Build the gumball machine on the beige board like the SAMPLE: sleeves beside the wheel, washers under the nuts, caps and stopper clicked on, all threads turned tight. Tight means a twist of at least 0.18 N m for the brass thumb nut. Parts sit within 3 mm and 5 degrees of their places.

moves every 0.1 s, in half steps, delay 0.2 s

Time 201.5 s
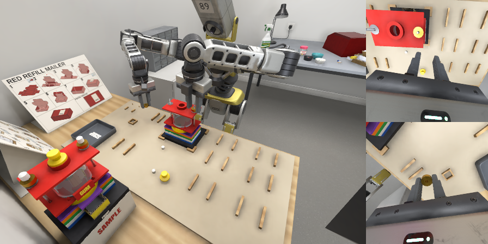C538 R448615429500600500422500438025e422554497 L504589378503599512580505440030e572550383

R549450467500424500500 L493530455508420499500
R550452470500424500500 L492530454508420499500
R551452468500424500500 L492530454508422499500
R549450467498422499500e528480456 L492532454507422500500
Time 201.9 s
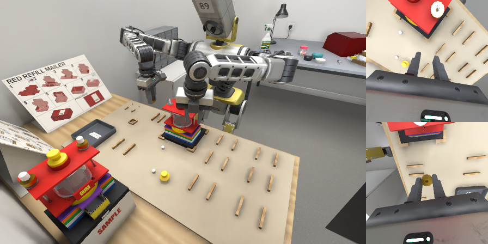C538 R458604422500600500467500406025e426549488 L502595368496598519600505496030e571554382

R551450468500422500500e529480457 L491532451506420505500
R550450470500424500500e532482457 L490530450508420506500
R548454468500426500500e532486457 L490530450508420506500
R544458470500430500500e532488459 L490530450505420506500
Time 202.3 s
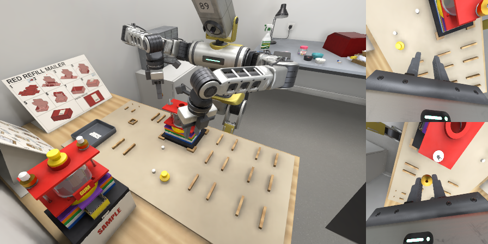C538 R469593415500600500523500403025e432545478 L500602358483597519585505552030e573558381

R537468477500442500500 L492530450504420508500
R527480483500458500500 L492530447504420511500e522506497
R514490491500478500500 L492530447504420511500
L492528447503422510500
